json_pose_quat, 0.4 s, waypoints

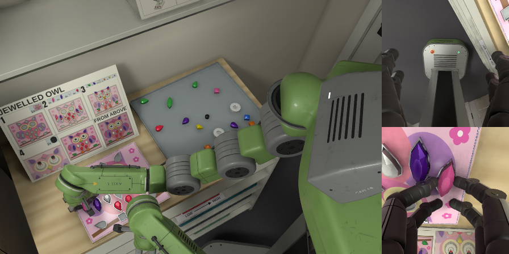R 650 -140 32, 13 -15 -98, 73 69 0, 19, tips 18 -16 147, 18 18 147, -18 13 145, -18 -12 145. L 389 6 135, 0 0 -100, 0 -100 0, 126, tips 18 74 147, 18 -74 147, -18 -74 147, -18 74 147. Base. Camera 291 284 1224, 2 -54 -84, -99 -11 5
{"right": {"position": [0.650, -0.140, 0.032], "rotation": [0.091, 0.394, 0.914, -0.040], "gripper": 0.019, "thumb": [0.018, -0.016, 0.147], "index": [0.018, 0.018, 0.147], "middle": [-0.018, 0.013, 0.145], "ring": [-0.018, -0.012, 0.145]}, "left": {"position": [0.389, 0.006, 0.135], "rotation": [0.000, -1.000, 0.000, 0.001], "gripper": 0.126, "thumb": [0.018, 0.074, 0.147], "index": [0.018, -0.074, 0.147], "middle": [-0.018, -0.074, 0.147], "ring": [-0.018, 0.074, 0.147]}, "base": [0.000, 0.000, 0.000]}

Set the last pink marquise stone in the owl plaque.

{"right": {"position": [0.650, -0.140, 0.031], "gripper": 0.025, "thumb": [0.018, -0.020, 0.147], "index": [0.018, 0.021, 0.147], "middle": [-0.018, 0.017, 0.145], "ring": [-0.018, -0.016, 0.145]}}
